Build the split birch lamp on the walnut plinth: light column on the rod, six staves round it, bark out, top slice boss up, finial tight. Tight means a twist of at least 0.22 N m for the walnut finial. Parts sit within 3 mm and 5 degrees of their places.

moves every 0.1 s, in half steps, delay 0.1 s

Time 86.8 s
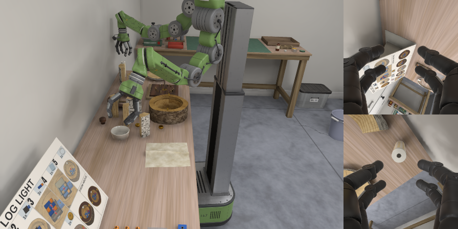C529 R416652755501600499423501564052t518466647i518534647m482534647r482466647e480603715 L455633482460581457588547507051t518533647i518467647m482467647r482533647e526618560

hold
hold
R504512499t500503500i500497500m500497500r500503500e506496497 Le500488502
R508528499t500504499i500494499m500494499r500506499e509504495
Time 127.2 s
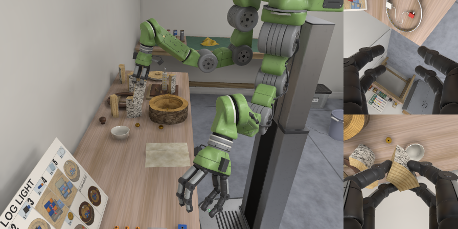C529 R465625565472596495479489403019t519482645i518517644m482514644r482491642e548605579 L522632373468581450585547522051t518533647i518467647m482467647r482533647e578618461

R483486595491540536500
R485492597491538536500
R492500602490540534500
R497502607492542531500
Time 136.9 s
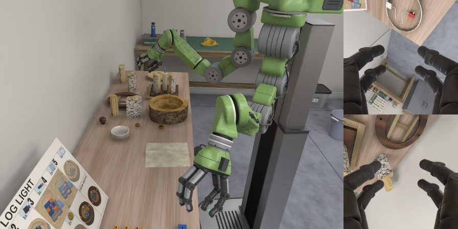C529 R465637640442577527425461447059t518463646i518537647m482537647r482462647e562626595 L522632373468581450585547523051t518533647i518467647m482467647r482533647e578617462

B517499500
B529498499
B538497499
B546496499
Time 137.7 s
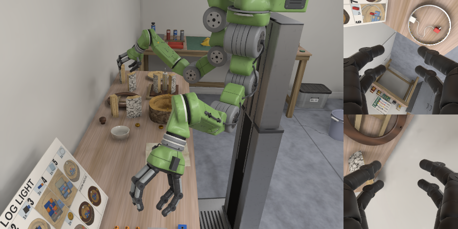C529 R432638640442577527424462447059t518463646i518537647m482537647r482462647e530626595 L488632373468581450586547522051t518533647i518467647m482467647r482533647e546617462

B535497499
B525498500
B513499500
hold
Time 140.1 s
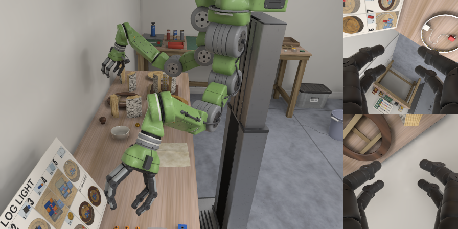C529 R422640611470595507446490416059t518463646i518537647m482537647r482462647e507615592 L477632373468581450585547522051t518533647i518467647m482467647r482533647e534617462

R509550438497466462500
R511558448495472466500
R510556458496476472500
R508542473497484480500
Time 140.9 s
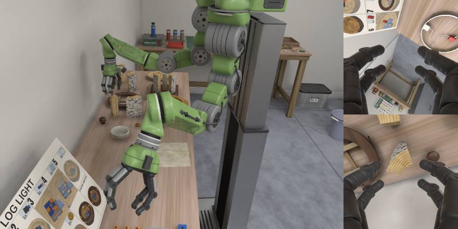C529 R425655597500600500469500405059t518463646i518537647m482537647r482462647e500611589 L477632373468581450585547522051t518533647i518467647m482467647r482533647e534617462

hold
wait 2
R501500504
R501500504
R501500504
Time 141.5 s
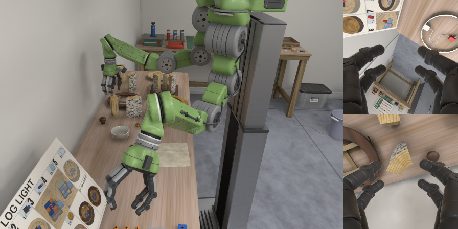C529 R425655597500600500469500405059t518463646i518537647m482537647r482462647e499611589 L477632373468581450585547522051t518533647i518467647m482467647r482533647e534617462

hold
hold
hold
R502508502
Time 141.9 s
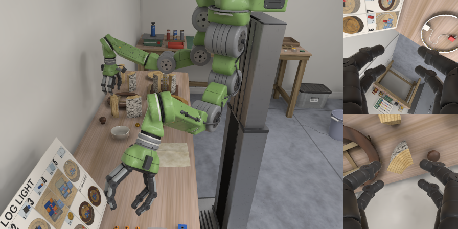C529 R425655598500600500469500405059t518463646i518537647m482537647r482462647e499611589 L477632373468581450585547522051t518533647i518467647m482467647r482533647e534617462

R502520500
R502528500
R502532502
R502534502
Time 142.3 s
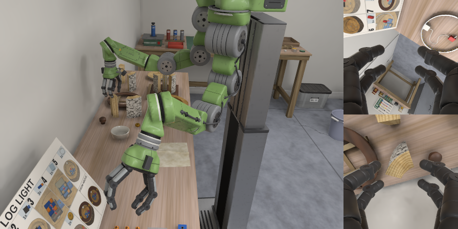C529 R425661598500600500469500405059t518463646i518537647m482537647r482462647e500614589 L477632373468581450585547522051t518533647i518467647m482467647r482533647e534617462

R502534502
R502528502
R502518502
R502508502
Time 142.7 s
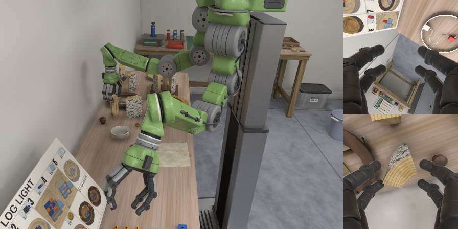C529 R425667598500600500469500405059t518463646i518537647m482537647r482462647e500617589 L477632373468581450585547522051t518533647i518467647m482467647r482533647e534617462

R502502500
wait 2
Rt500503500i500497500m500497500r500503500
Rt500508500i500492500m500492500r500508500
Rt500512500i500488500m500488500r500512500
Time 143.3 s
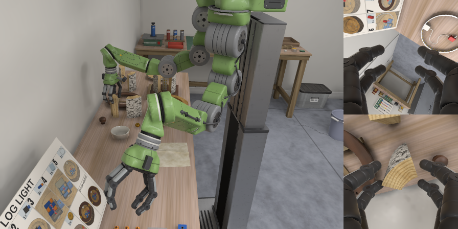C529 R425668597500600500469500405056t518464646i518536647m482536647r482464647e501617589 L477632373468581450585547522051t518533647i518467647m482467647r482533647e534617462

Rt500512500i500488500m500488500r500512500
Rt500512500i500488500m500487500r500512500
Rt500502499i500496499m500496499r500504499
Rt500508496i500484494m500486494r500515494
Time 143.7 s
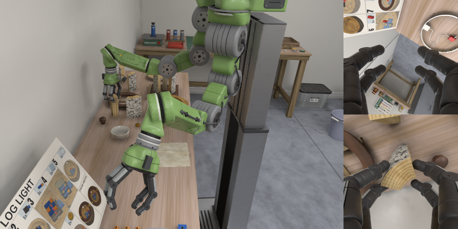C529 R425668597500600500469500405031t518478647i518525647m482521647r482477647e501617589 L477632373468581450585547522051t518533647i518467647m482467647r482533647e534617462

Rt500517492i500472487m500477488r500525488
R500496502t500519492i500470486m500476488r500525488
R500488502t500516493i500469486m500487494r500520492
R502476502m500492497r500517493
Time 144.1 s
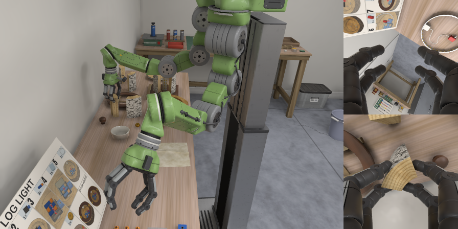C529 R425668598500600500469500405028t519480645i518524646m482507640r482484643e500617589 L477632373468581450585547522051t518533647i518467647m482467647r482533647e534617462

R504458501
R502436502
R503414504t499519492i500465483m500488494r500521491
R503402510500498502500t499522490i500462480m500484491r500525488
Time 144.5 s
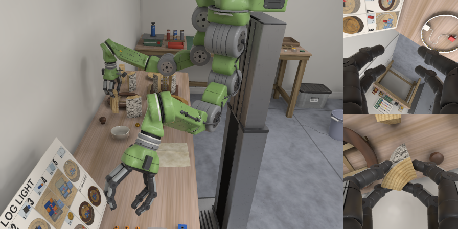C529 R425657598499600500469500405027t519480645i518524646m482507640r482484643e499611589 L477632373468581450585547522051t518533647i518467647m482467647r482533647e534617462

R506406525501494510500t499525488i500458477m500481489r500528486
R510418543505490520500e524472511 Le498502500
R517440564508484527500
R524460581515480532500i500458476
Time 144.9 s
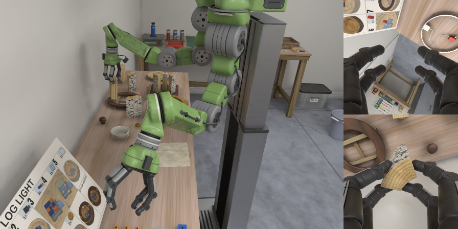C529 R425638604489599502474499403027t520481644i518523646m482506640r482485643e505606591 L477632373468581450585547522051t518533647i518467647m482467647r482533647e534618462

R532480596521478535500
R537494604527478534500
R544502607533478530500
R549502604538480527500i501459477r501526487
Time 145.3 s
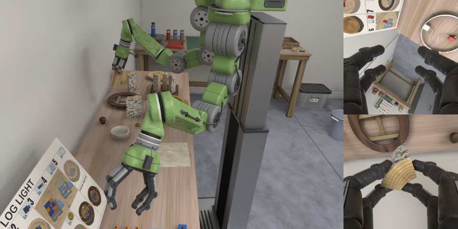C529 R432635626463592514490511401027t520481645i518523645m482506640r482485643e519617593 L478632373468581450585547522051t518533647i518467647m482467647r482533647e534618462

R555500601541482518500
R559500599540484508500
R562500596536484497500
R568500593530484486500
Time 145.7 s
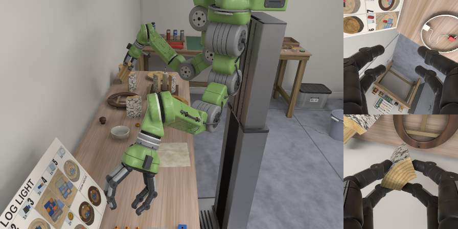C529 R443635648450580532501537407027t520481645i518523645m482506640r482485644e531622591 L477632373468581450585547522051t518533647i518467647m482467647r482533647e534618462

R572500591523486477500
R575500588516486467500
R579498586506484461500i501459477m501482489r501525488
R582496581496482456500
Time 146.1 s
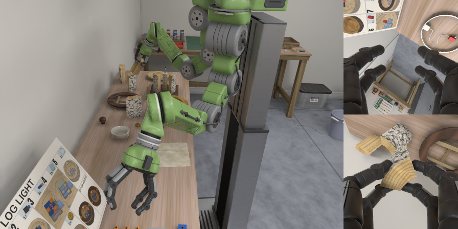C529 R458635667461584538521548415027t520481645i518523645m482506640r482485644e529619596 L477632373468581450585547522051t518533647i518467647m482467647r482533647e534618462

R588496576488480455500
R591496572482478458500i501459477m501481488r501525487
R590496566475478463500i501459477m501481489r501525488
R587498558471478468500i501459477m501481489r501525488
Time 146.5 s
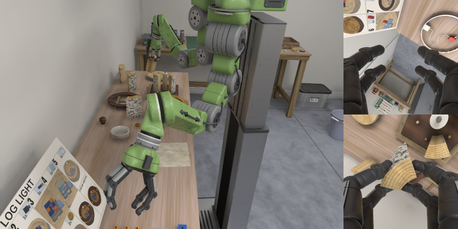C529 R478635683484596524547529417027t520481645i518523645m482505640r482485644e525606611 L477632373468581450585547522051t518533647i518467647m482467647r482533647e534618462

R575504544472482474500i501459477m501481489r501525488
R561514532475486481500i501458476m501481488r501525487
R541534520482490488500i501458476m501481488r501525487
R526552510491494493500i501458476m501481488r502525488e503506518
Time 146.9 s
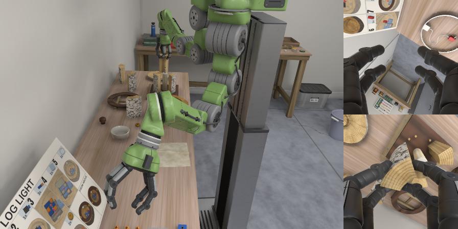C529 R493638691498600503560504420027t520481645i518523645m482505640r482485644e524597622 L477632374468581450585547522051t518533647i518467647m482467647r482533647e534618462

R512562502495498497500i501458476m501481488r502525488e502520502
R504560499i501458476m502481488r502525488
R502546498t498525488i502458476m502481488r502525488
R502526498i502458476m502481488r502525488
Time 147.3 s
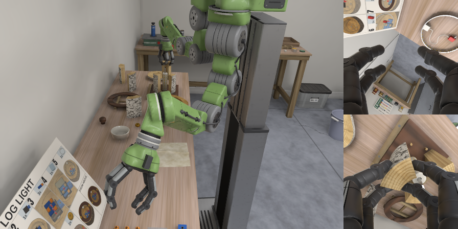C529 R495651692501600499562499421027t520481645i518523645m482505640r482485644e524601623 L477632373468581450585547522051t518533647i518467647m482467647r482533647e534618461

R502510500i502458476m502481488r502525488
Ri502458476m502481488r502524488
Rt498524488i502458476m502481487r502524488
Ri502458476m502481487r502524488
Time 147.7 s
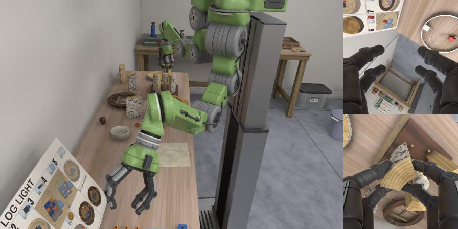C529 R495653692500600500561500421027t520480645i518523645m482505640r482485644e524602622 L477632373468581450585547522051t518533647i518467647m482467647r482533647e534618461

Ri502458476m502481487r502524488
Ri502458476m502481487r502524488
R504498497i502458476m502481487r502524488
Ri502458476m502481487r502524488
R504498497i502458476m502481487r502524488
Ri502458476m502481487r502524488
Ri502458475m502481487r502524488
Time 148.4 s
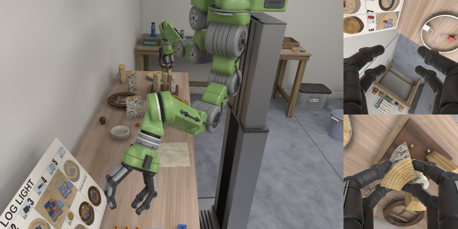C529 R495653692500600500561500421027t520480645i518523645m482505640r482485644e525603622 L477632373468581450585547522051t518533647i518467647m482467647r482533647e534618461

Ri502458476m502481487r502524489
R502502498i502459476m502481487r503524488
R503508495500500502500i502460477m502481487r503524489
R503512495501500504500i502459477m502481487r503524489
R504510497i502459476m502481487r503524489
R502508500i502459476m502481487r503524489
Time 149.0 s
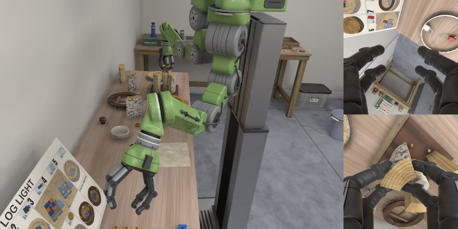C529 R495656691499600500561501421027t520480645i518523645m482505640r482485644e525604621 L477632373468581450585547522051t518533647i518467647m482467647r482533647e534618461

R502508500i502459476m502481487r503524489
R502508500i502459477m503481487r503524489
R502508500i503460477m503481487r503524489
R502510500i503459477m503481487r503523489
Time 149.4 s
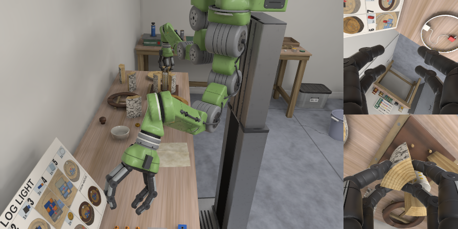C529 R495658691499600500561501421027t520480645i518523645m482505640r482485644e525605621 L477632373468581450585547522051t518533647i518467647m482467647r482533647e534618461

R502510500i503459476m503481487r503523489
R504510499i503459476m503481487r503523489
R504512499i503459476m503481486r503523489
R502510498i503459476m503481486r503523489
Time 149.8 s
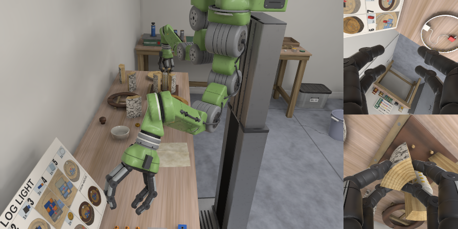C529 R495660691499600500562501421027t520480645i518523645m482505640r482485644e525606621 L477632373468581450585547522051t518533647i518467647m482467647r482533647e534618461

Ri503459476m503481486r503523489
Ri503460477m503481487r503523489
Ri503460477m503481487r503523489
Ri503460477m503481487r503523489
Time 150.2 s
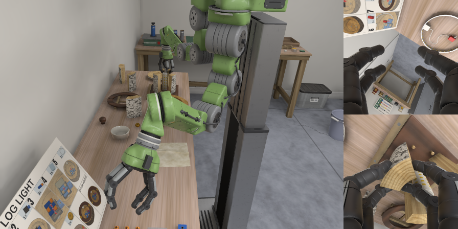C529 R495661691499600500561501421027t520480645i518523645m482505640r482485644e525607621 L477632373468581450585547522051t518533647i518467647m482467647r482533647e534618461

Rt500489500i500502499m500511504r500492500
Rt500483500i500510500m500515505
R502500500t500482499i500511500m500516506r500492499
Ri500513500m500517505r500493499
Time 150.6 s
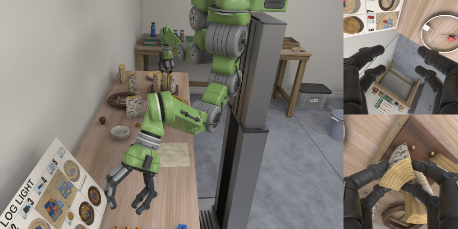C529 R495661692499600500562501421037t519472645i518525645m482508641r482481644e525607621 L477632373468581450585547522051t518533647i518467647m482467647r482533647e534618461

Rt500504500i500503500m500515504r500499500
R503502493t500510501i500497501m500511502r500503501
Rt500510501i500494501m500504500
Rt500506500m500496497r500507500
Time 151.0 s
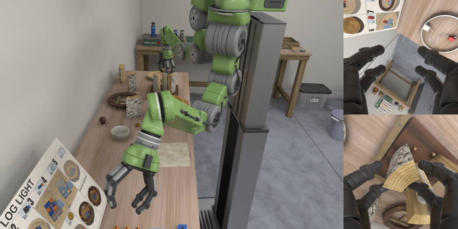C529 R495661692499600500562501421047t520470645i518532645m482519645r482477644e525607621 L477632374468581450585547522051t518533647i518467647m482467647r482533647e534618461

Rt500503500m500495497r500508500
Rr500508500
Ri500498499m500498499
Ri500497499m500499499r500503499
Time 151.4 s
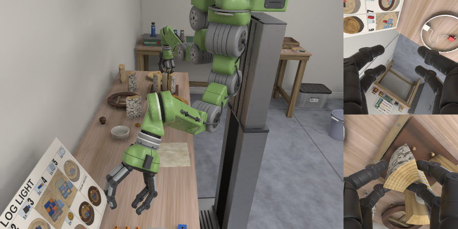C529 R495661692499600500562501421040t520474645i518530646m482513642r482484645e525607621 L477632373468581450585547522051t518533647i518467647m482467647r482533647e534618461

Ri500496498r500500498
Rt499492502i500504499m500508499r500492499
Ri500509499m500507498r500491499
Ri500512500m500507498r500489500
